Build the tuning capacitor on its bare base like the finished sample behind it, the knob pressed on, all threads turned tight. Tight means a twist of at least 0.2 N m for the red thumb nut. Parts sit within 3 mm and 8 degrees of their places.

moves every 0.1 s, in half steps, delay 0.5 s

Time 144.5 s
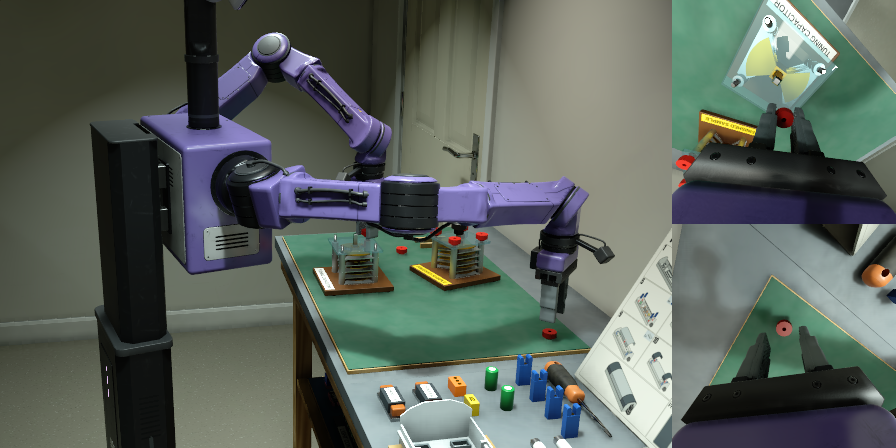C518 R603656600501600500446500416042e530591560 L520644678500600500457499590023e468556734

L501500498499640502500e514566529
L501500498499640502500
L499500497499640502500e510560521
L499500497499640502500e511562517
L499500497499638502500
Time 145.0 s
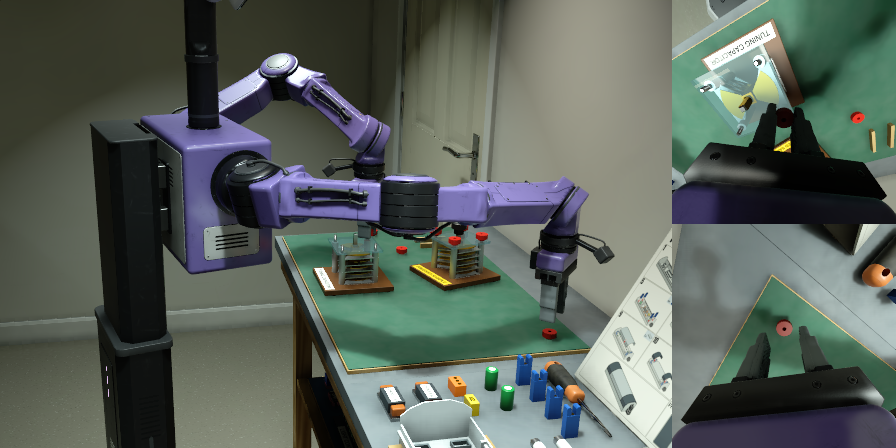C518 R603656600500600500446500416042e530591560 L520644678500600501557499582023e471569743

L499500497499638502500e508558510
L498500496499640502500e507558507
L498500496499640502500
L498500496500640500500e506558502
L498500496500640500500
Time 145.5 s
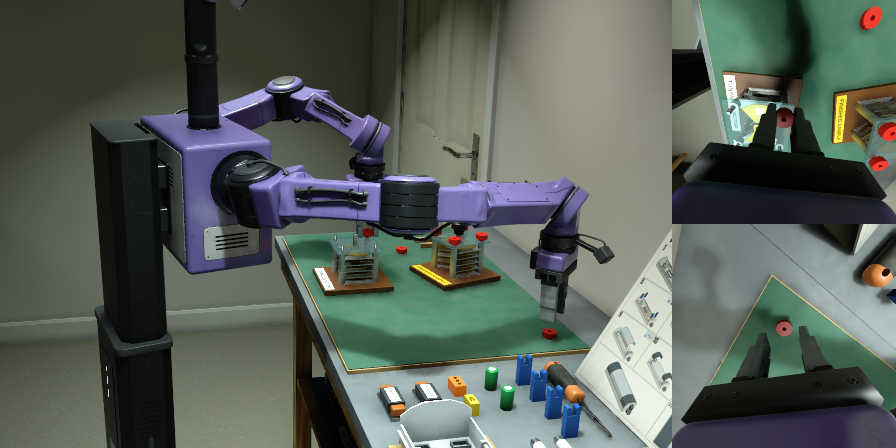C518 R603656600500600500446500416042e530591560 L520644679500600501600500490023e473582748

L497500498500640500500e506562499
L497500498500640500500
L497500498500640500500e505564489
L497500498500640500500
L498500499500640500500e502558487
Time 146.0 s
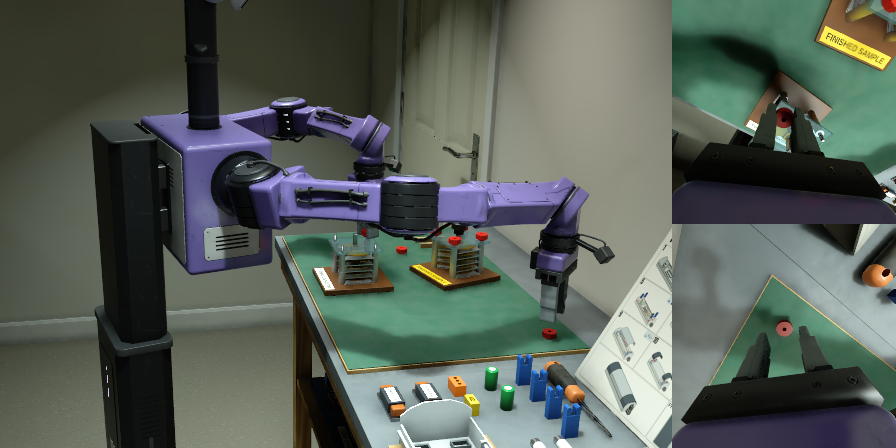C518 R603657600500600500446500416042e530592560 L521644678500600500541500409023e475594749

L498500499500640500500e502556482
L498500499500614500500
L498500499500570500500
hold
hold
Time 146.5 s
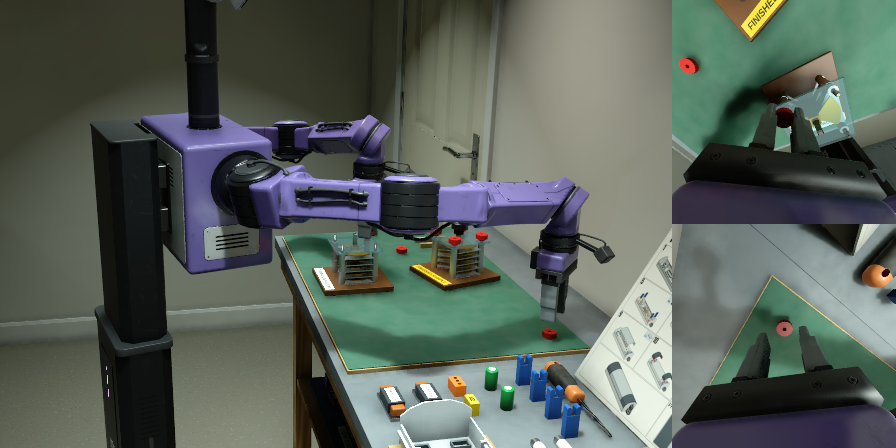C518 R603656600500600500446500416042e530591560 L520644678500600500440500420023e475607747

hold
L500500500500500500513
hold
hold
hold
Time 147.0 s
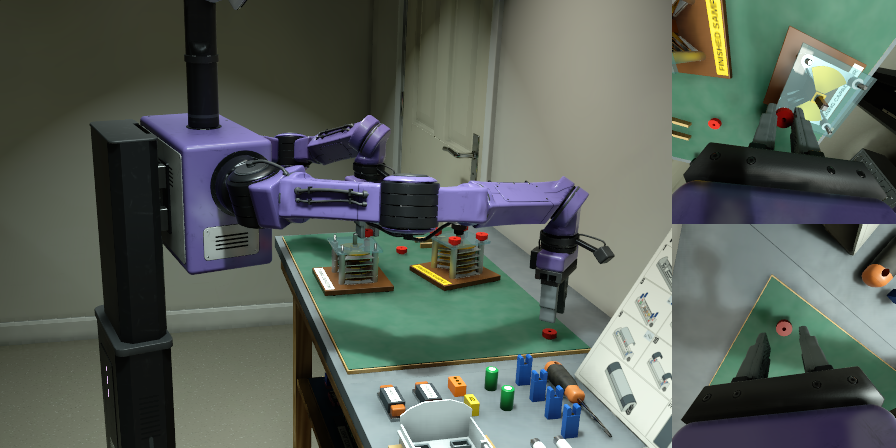C518 R603656600500600500446500416042e530591560 L520644678500600500408500460023e475613745

L500500500500492500500
L500500500500452500500e500482507
L500498500500408500500e499466512
L500498500500374500500
L499498502500362500500e499448512
L499500502500360500500
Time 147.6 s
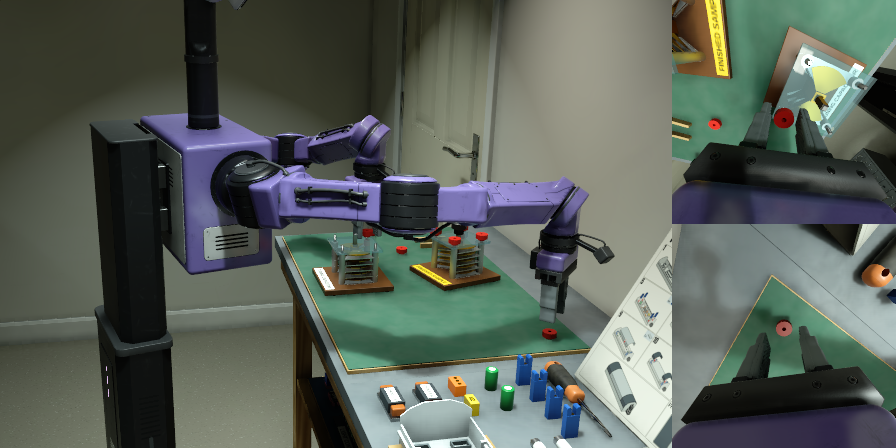C518 R603656600500600500446500416042e530591560 L520644678500600500409500459036e475613745

L500500500500360500500
L500498500500362500500e497444508
Re500502500 L500498500500362500500
L500498500500362500500
L499502502500360500500
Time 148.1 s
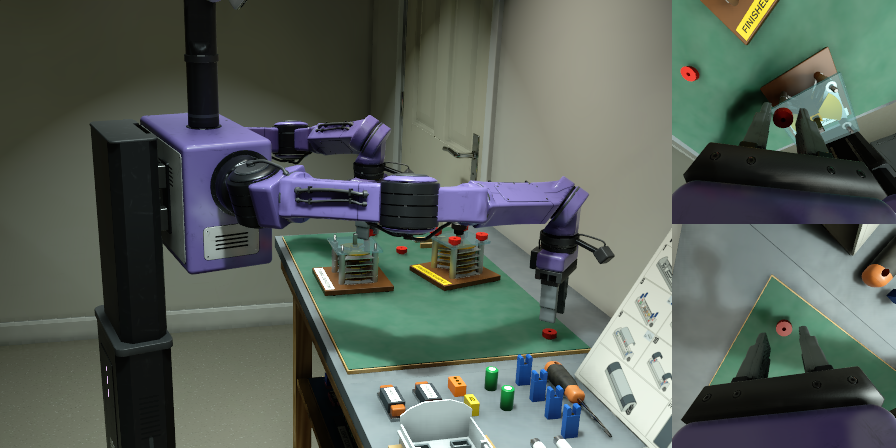C518 R603656600500600500446500416042e530591560 L520644678500600500471500404036e475603748

L500498500500360500500e492436497
L498500499500360500500
L498500499500362500500e494448491
L500498500500362500500
L500498500500362500500e492446487
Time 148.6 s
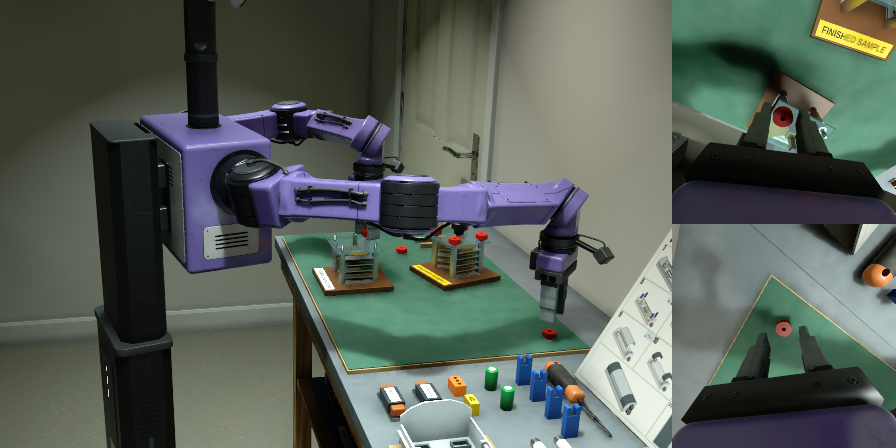C518 R603656600500600500446500416042e530591560 L520644678500600500569500427036e474591748

L499500502500362500500
L499500502500360500500e489446481
L500500500500360500500
L500498500500360500500e487444472
L500498500500362500500
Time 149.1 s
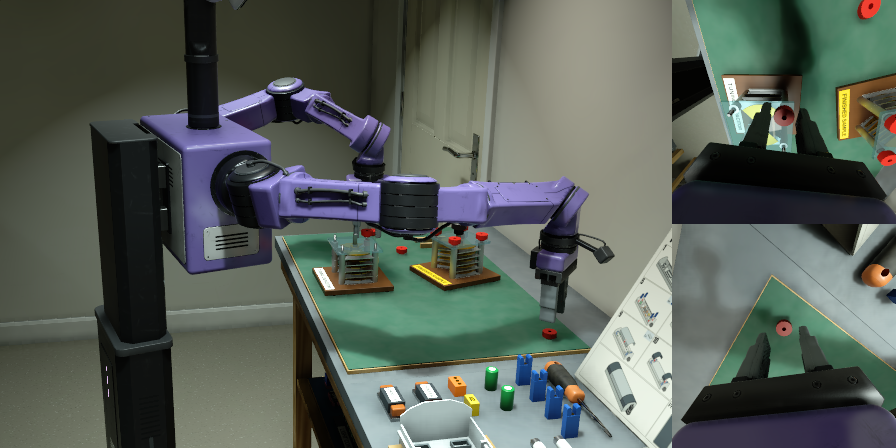C518 R603656600500600500446500416042e530591560 L520644678500600500597500524036e473577746

L500498500500362500500e485446468
L500500500500362500500
L500500500500362500500e483448460
L500500500500360500500
L498500499500360500500e481450453
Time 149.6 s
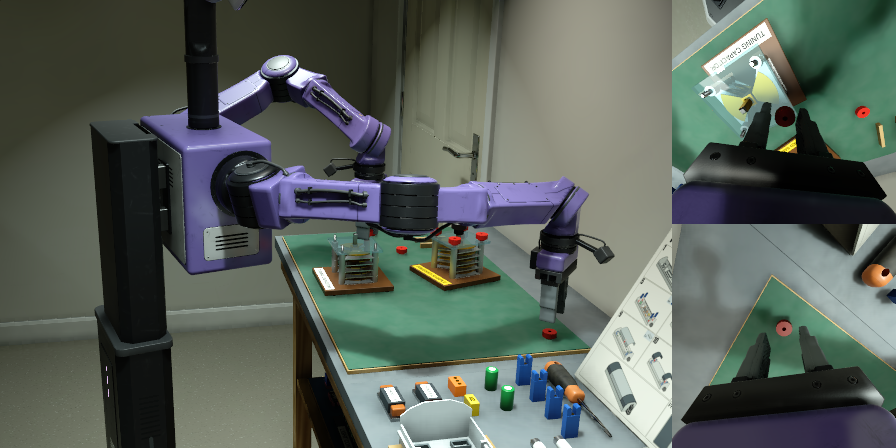C518 R603656600500600500446500416042e530591560 L520644678500600501526500596036e470565741

L499498502500368500500
L499498502500408500500
L500498500500454500477
L500500500
hold
